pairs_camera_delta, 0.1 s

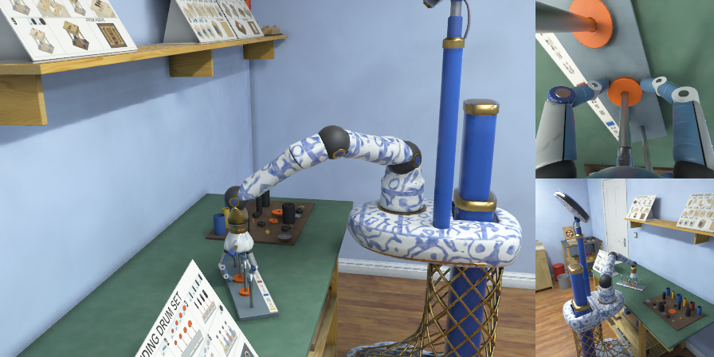R -84 299 1638, 3 96 28, -78 -15 60, 50, tips 0 -33 147, 28 16 146, -28 16 146. Base. Camera 772, -3 -96 -28

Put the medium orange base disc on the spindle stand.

position x=+0 y=+0 z=+0 rotation rx=+0.0 ry=+0.0 rz=+0.0 grip=+17 thumb thumb_x=+0 thumb_y=-9 thumb_z=+0 index index_x=+9 index_y=+5 index_z=+0 middle middle_x=-7 middle_y=+3 middle_z=+0
